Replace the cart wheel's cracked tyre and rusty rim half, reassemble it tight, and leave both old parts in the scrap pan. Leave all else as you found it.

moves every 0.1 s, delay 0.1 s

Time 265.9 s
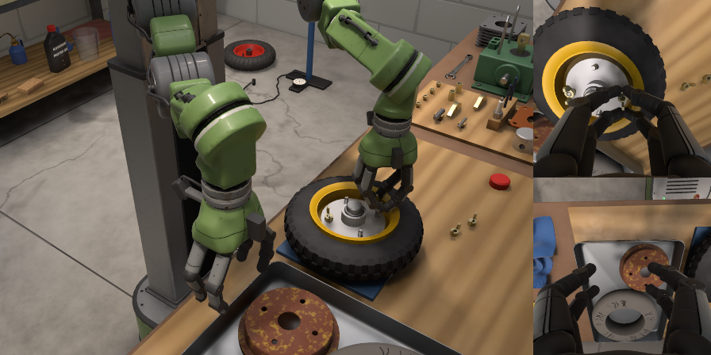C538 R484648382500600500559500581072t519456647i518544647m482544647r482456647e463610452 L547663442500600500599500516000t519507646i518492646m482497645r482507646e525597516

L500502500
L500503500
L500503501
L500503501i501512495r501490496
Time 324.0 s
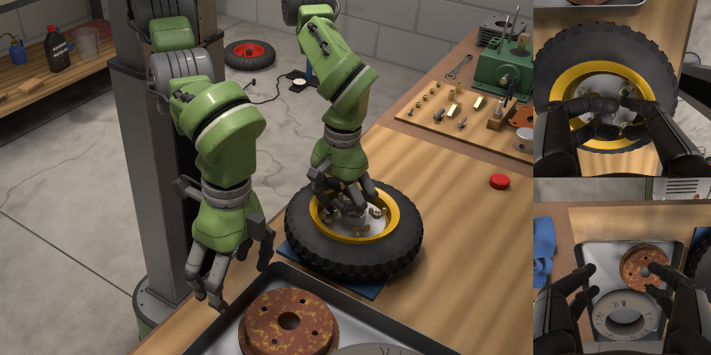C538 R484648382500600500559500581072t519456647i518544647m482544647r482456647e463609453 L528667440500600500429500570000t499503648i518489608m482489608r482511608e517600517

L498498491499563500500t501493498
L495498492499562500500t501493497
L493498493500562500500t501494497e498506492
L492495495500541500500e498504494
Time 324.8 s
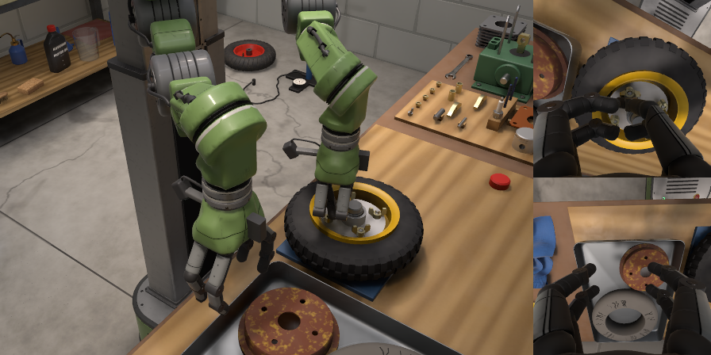C538 R484648382500600501559500581072t519456647i518544647m482544647r482456647e463609452 L526664435500600500514500599000t501496645i518489608m482489608r482511608e516601513

L496499509500438500500t499504502
L498499507500449500500t499504502
L499499504500472500500
hold
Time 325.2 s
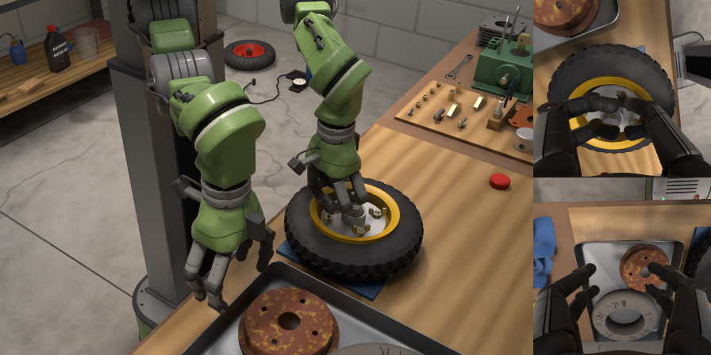C538 R484648382500600500559500581072t519456647i518544647m482544647r482456647e463609452 L524663438500600500438500578000t501499647i518489608m482489608r482511608e516598515

hold
hold
L498499505499476500500e500501503
L497500508499452500500e499499506
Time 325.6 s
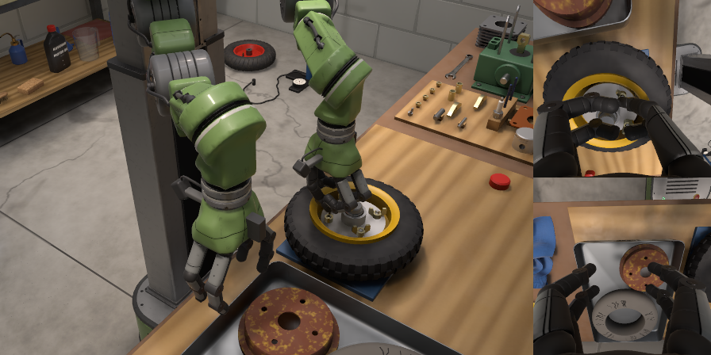C538 R484648382500600501559500581072t519456647i518544647m482544647r482456647e463609452 L524663438500600500432500573000t500500647i518489608m482489608r482511608e516597515

L496501509500440500500e498498506
L496502508500439500500e499498504
L497507505500438500500e499503502
L499512503500446500500
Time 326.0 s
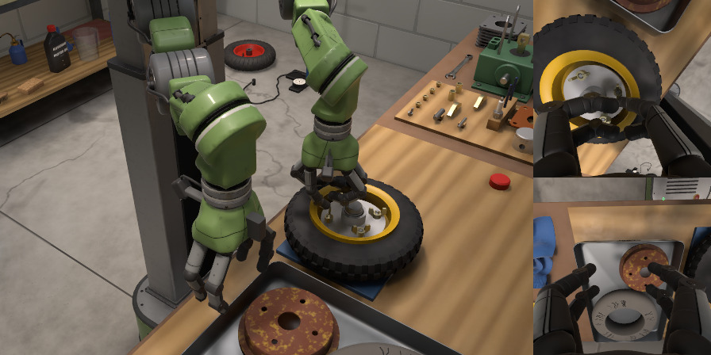C538 R484648382500600501559500581072t519456647i518544647m482544647r482456647e463609453 L523663441500600500400500508000t500500647i518489608m482489608r482511608e515597518

L504509503500487500500
L509503504500531500500
L510500503500556500500
L510500500500561500500
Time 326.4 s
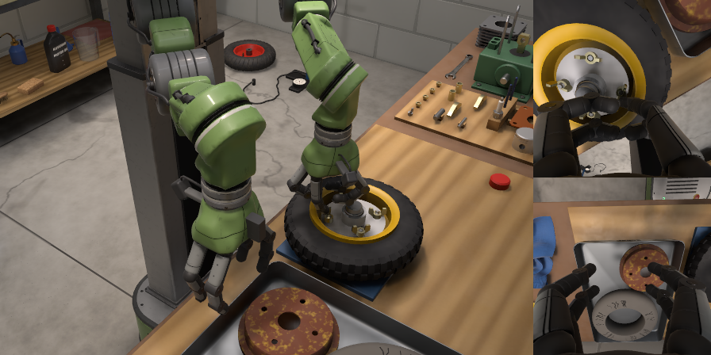C538 R484648382500600501559499581072t519456647i518544647m482544647r482456647e463609453 L524667442500600500401500484000t500502648i518489608m482489608r482511608e516599519

L509500497500562500500t501496498
L508500495500562500500
Re500499499 L506499492499562500500t501495498e503508492
L503499491499562500500t501494498
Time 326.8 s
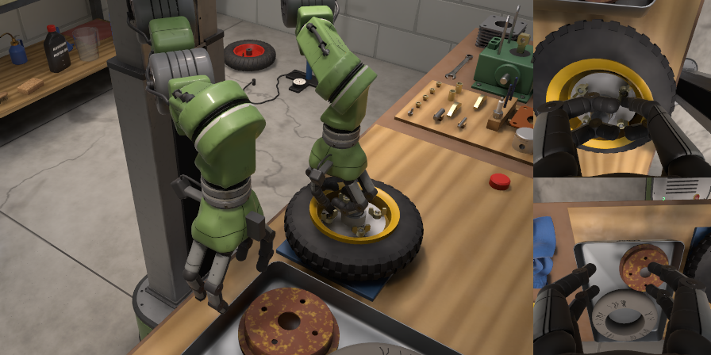C538 R484648382500600500559500581072t519456647i518544647m482544647r482456647e463609452 L527667441500600500423500564000t500503648i518489608m482489608r482511608e517601517

L499499491500563500500
L496498492500563500500t501493497
L493498493499562500500
L492497494499554500500
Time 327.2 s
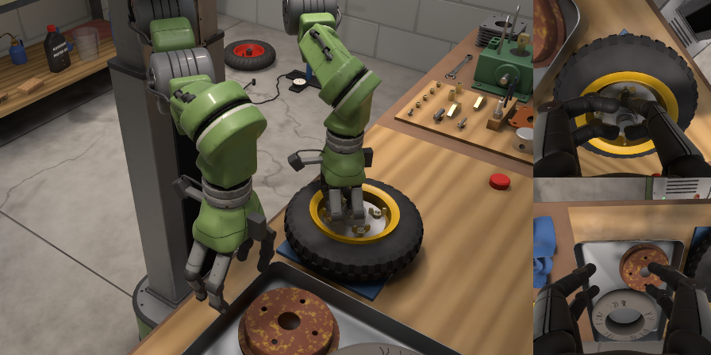C538 R485648382500600500559500581072t519456647i518544647m482544647r482456647e463609453 L528667437500600500499500600000t500502647i518489608m482489608r482511608e517603514

L493492497499514500500t501494498
L495486499500470500500t501494498
L496487504500445500500e499490501
Re501503498 L496492507500440500500t500498499e499493504
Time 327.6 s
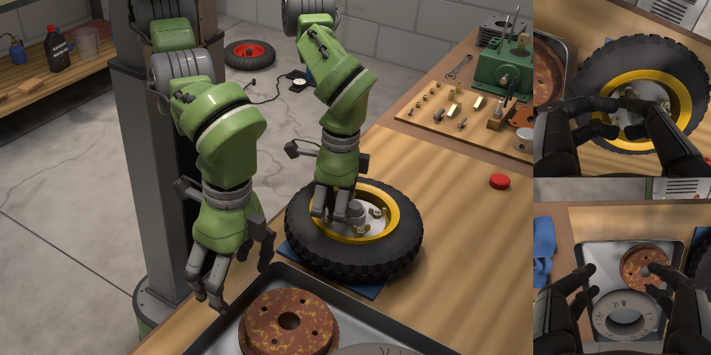C538 R485648382500600500559500581072t519456647i518544647m482544647r482456647e463609453 L526665435500600500522500598000t500497645i518489608m482489608r482511608e517603513

L496498509499439500500t500503501e499497506
L496499508499438500500t499504502
L497500508500439500500t500504502
L497500508500439501500
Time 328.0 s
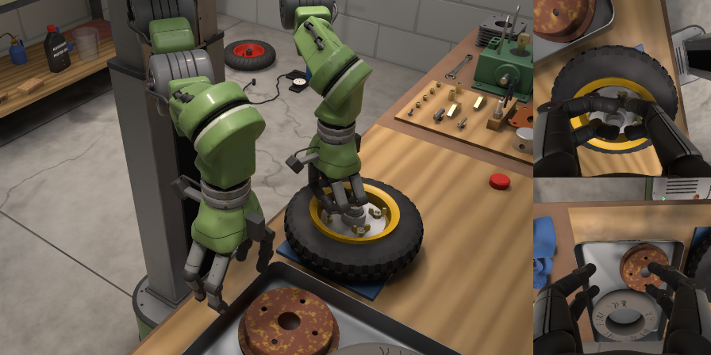C538 R484648382500600501559499581072t519456647i518544647m482544647r482456647e463609452 L524663438501600499441501581000t500497646i518489608m482489608r482511608e516600515

L496500509500439500500t500501500
L496501508500438500500
L497507506500438500500
L500512503500447500500e500501500
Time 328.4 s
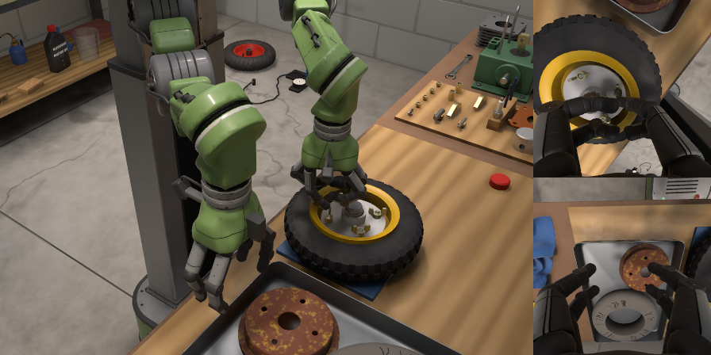C538 R484648382500600501559499581072t519456647i518544647m482544647r482456647e463609452 L523664441500600500400500508000t500500647i518489608m482489608r482511608e515597518

L504509503500487500500
L508503504500531500500
L510499503499556500500
L510500500500561500500
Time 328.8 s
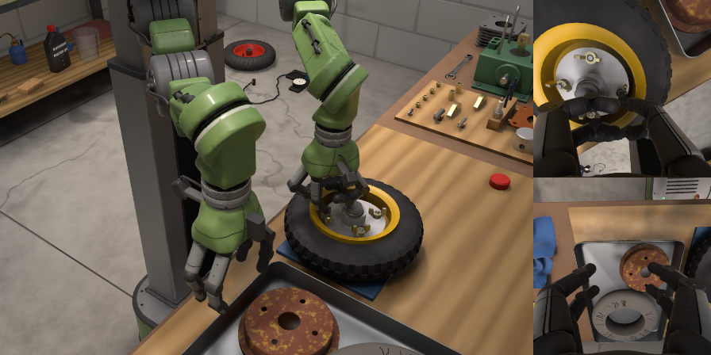C538 R484648382500600501559500581072t519456647i518544647m482544647r482456647e463610452 L524667442500600500401500484000t500502647i518489608m482489608r482511608e516599519

L509500497500562500500t501496499
L508500494500562500500t501495499
L506500492499562500500t501494498
L503499491499562500500
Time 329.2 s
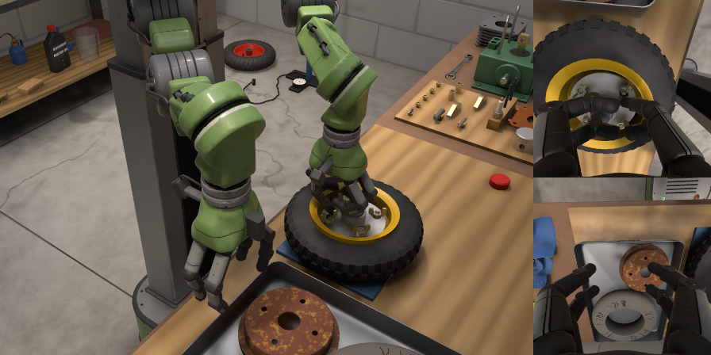C538 R484648382500600500559500581072t519456647i518544647m482544647r482456647e463610452 L527667441500600500423500564000t500503648i518489608m482489608r482511608e517601517

L499499491499562500500t501494498
L496499492500563500500t501493498
L493498493500563500500
Re500499499 L492497494499555500500t501494498e497507494
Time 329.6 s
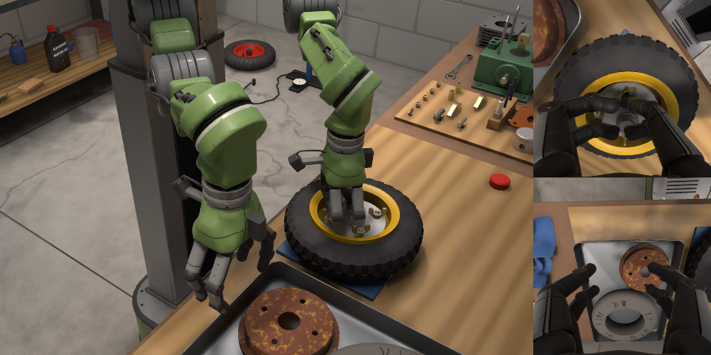C538 R485648382500600500559500581072t519456647i518544647m482544647r482456647e463610452 L528667437500600500499500600000t500501647i518489608m482489608r482511608e517602514

L493492497499514500500t501495497e498502497
L495487500499470500500e499495499
L496487503499445500500
L496494507500439500500t500501500
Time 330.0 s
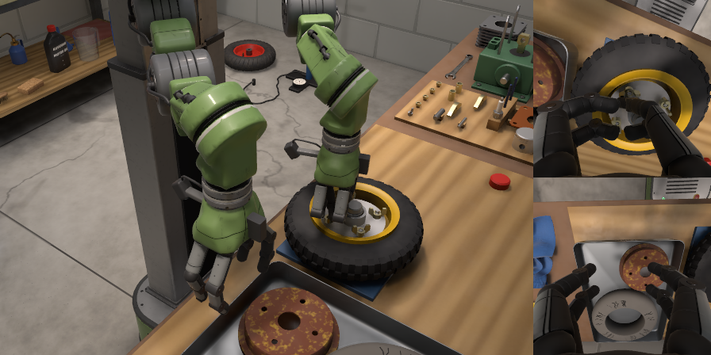C538 R485648382500600501559499581072t519456647i518544647m482544647r482456647e463609453 L526665435500600500523500597000t500497645i518489608m482489608r482511608e517603513

L496497509500439500500t500503502
L497498509500439500500t500504502
L497499508500439500500
L496499508500438500500
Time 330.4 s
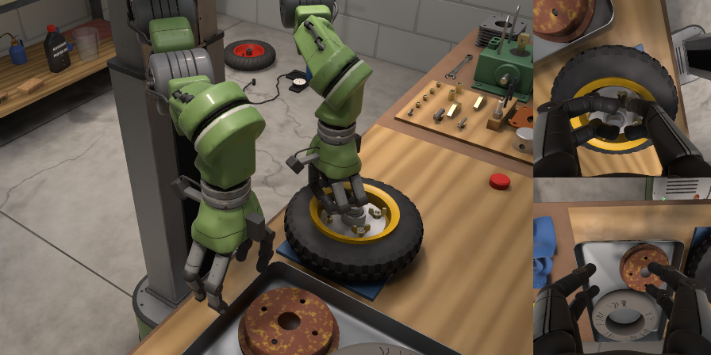C538 R484648382500600500559500581072t519456647i518544647m482544647r482456647e463609453 L524663438500600500441501581000t500498646i518489608m482489608r482511608e516600515

L496500508500438500500e498497506
Re500501499 L496502508500439500500e499497505
Re500502499 L497508506500439500500e499497503
L500511503499446500500
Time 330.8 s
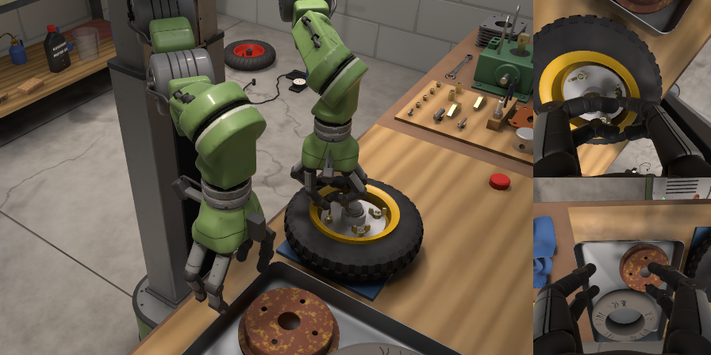C538 R484648382500600501559499581072t519456647i518544647m482544647r482456647e463609453 L523664441500600500400500508000t501500647i518489608m482489608r482511608e515598518

L504510503500486500500e502506501
L508503504500531500500e503510501
L510500503500556500500t500499500
L511499500500562500500
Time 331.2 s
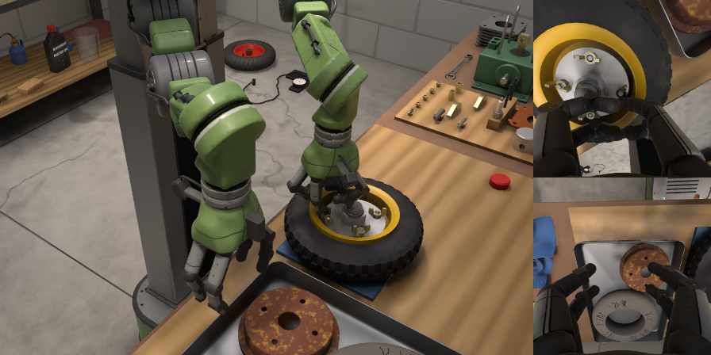C538 R484648382500600500559500581072t519456647i518544647m482544647r482456647e463610452 L524667441500600500401500484000t500502647i518489608m482489608r482511608e516599519

L510500497500562500500t500496499
L508500495500562500500t500495498
L505500493500562500500t501493498
L503499491499563500500
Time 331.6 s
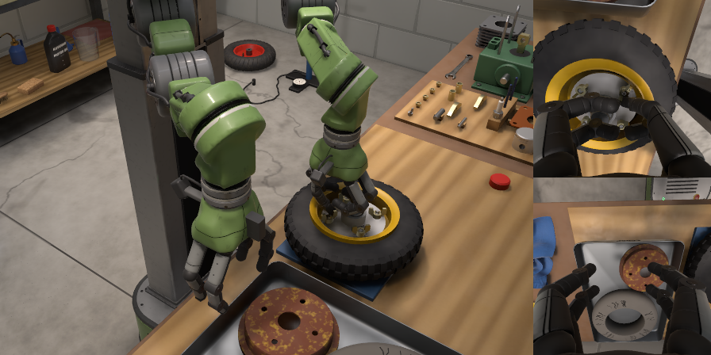C538 R484648382500600500559500581072t519456647i518544647m482544647r482456647e463610452 L527667441500600500423500564000t499504648i518489608m482489608r482511608e517602517

L499498490499563500500t501493497
L496498491499562500500t501493497
L493498493499562500500
L492497495499554500500
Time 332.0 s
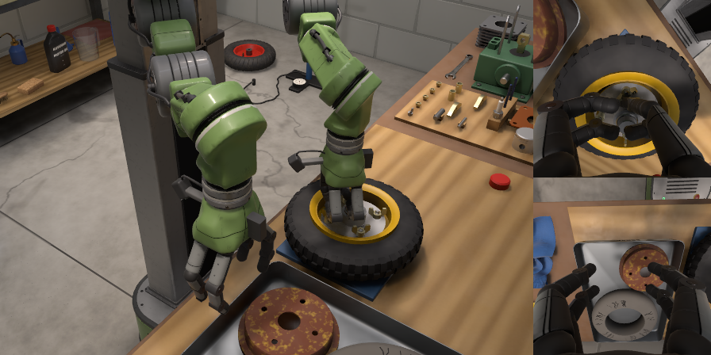C538 R485648382500600500559500581072t519456647i518544647m482544647r482456647e463610452 L528668437500600500499500600000t500501647i518489608m482489608r482511608e517603514

Re500499499 L493491497500514500500t501494498e498501496
L495486499500471500500
L496487503499446500500
L496493507500439500500t501500500
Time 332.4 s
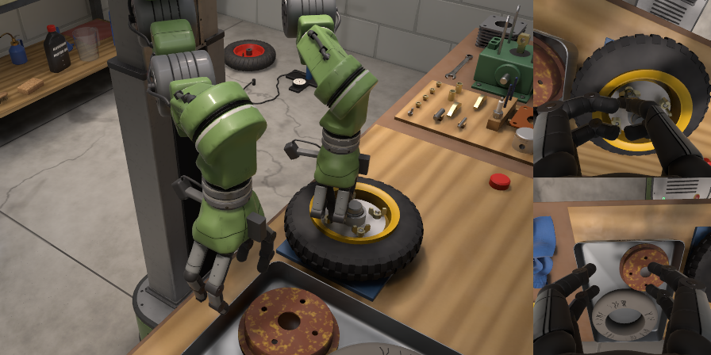C538 R484648382500600500559500581072t519456647i518544647m482544647r482456647e463610452 L526665435500600500522500597000t500496645i518489608m482489608r482511608e517603512

L497497509500438500500t500504501
L497499508500443500500t500505502
L498499505500463500500t499504501
L499499503500485500500
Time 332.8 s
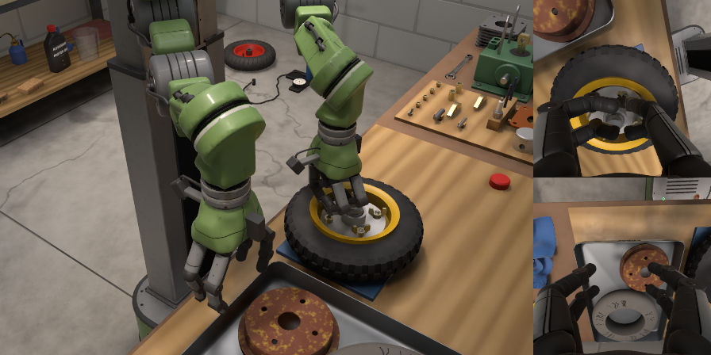C538 R484648382500600500559500581072t519456647i518544647m482544647r482456647e463610452 L525664438500600500442500582000t501498646i518489608m482489608r482511608e516600515

hold
hold
L498499504500476500500e499500502
L496499507500452500500e499499505
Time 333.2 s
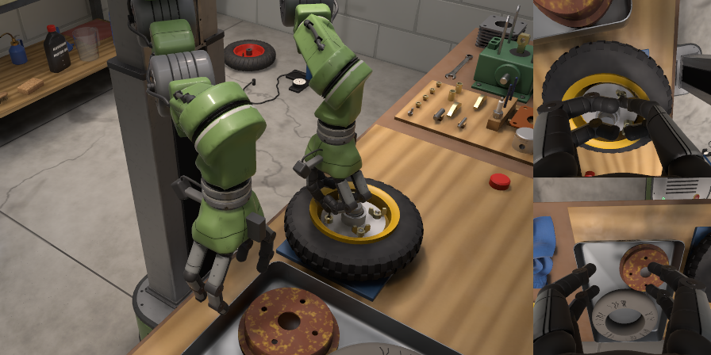C538 R484648382500600501559500581072t519456647i518544647m482544647r482456647e463610452 L524663438500600500432500573000t500500646i518489608m482489608r482511608e516599515

L496500509499440500500
L496502508499439500500
L498508506500438500500
L500511503500446500500
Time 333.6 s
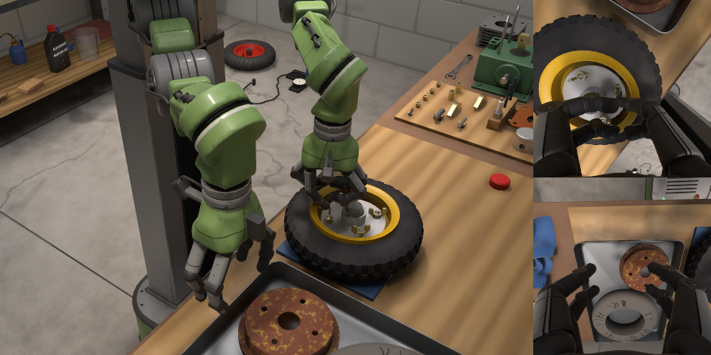C538 R484648382500600501559499581072t519456647i518544647m482544647r482456647e463609452 L523664441500600499400500508000t500500646i518489608m482489608r482511608e515599518

L504509502500487500500
L508504504500531500500
L510500503500556500500
L510499501500561500500t501497500
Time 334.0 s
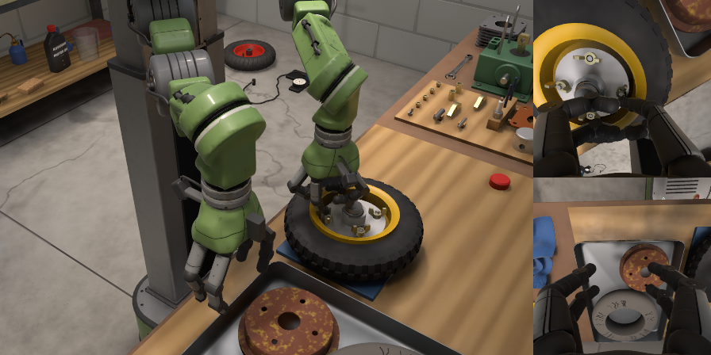C538 R484648382500600501559499581072t519456647i518544647m482544647r482456647e463609452 L524667441500600500401500484000t500502647i518489608m482489608r482511608e516598519

L509499497500562500500t501496499
L508500494500562500500t501495499
L506500492500562500500t501494498
L503499491499562500500t501493498
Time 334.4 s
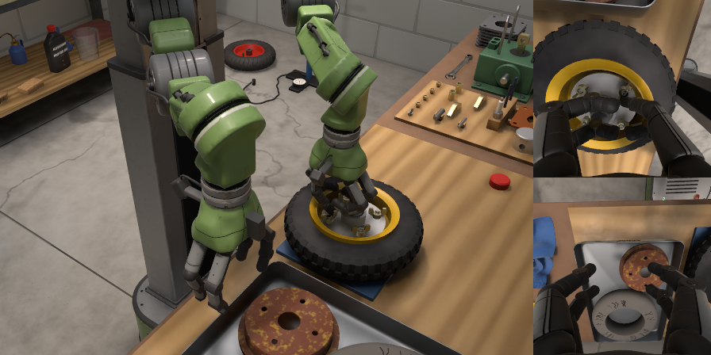C538 R484648382500600500559500581072t519456647i518544647m482544647r482456647e463609452 L527667441500600500423500564000t500504648i518489608m482489608r482511608e517601517

L499499491499562500500t501493497
L496498492499563500500t501493497
L493498493500563500500t501493497
L492497494499555500500
